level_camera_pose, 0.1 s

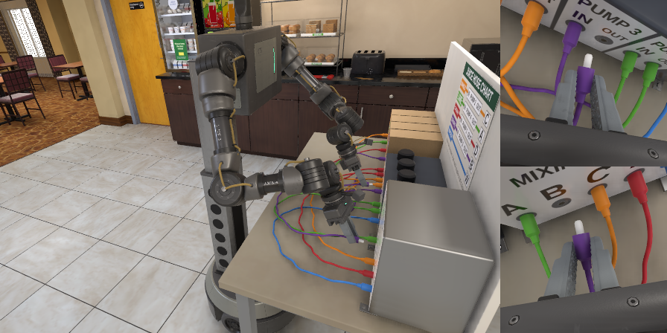R 266 620 674, 39 86 -32, -54 -6 -84, 17. L 397 617 969, 42 84 -34, -27 -24 -93, 17. Base. Camera 715, -3 47 88, 100 7 0
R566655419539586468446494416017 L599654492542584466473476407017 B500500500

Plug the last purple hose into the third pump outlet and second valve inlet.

R569661419538589473456492411000 L599661487534586463464475410000
